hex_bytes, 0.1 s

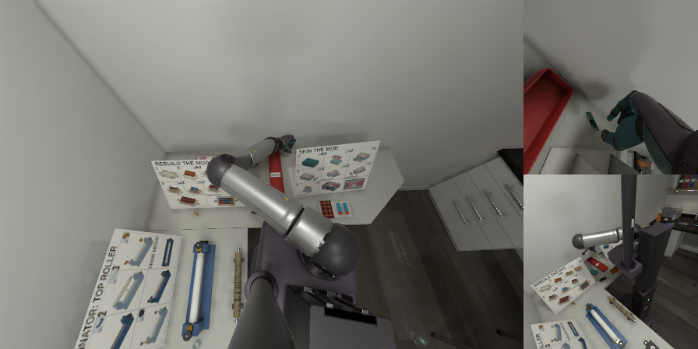R 165 830 584, 57 82 -7, 16 -3 99, 10, tips 15 29 124, 15 64 126, 6 43 74, -10 40 66, -22 39 60. Base. Camera 1772, 0 89 45, 100 0 0

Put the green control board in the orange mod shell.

7D08588E58307E386EE61800800800800800800800800800800800800800800800800800800
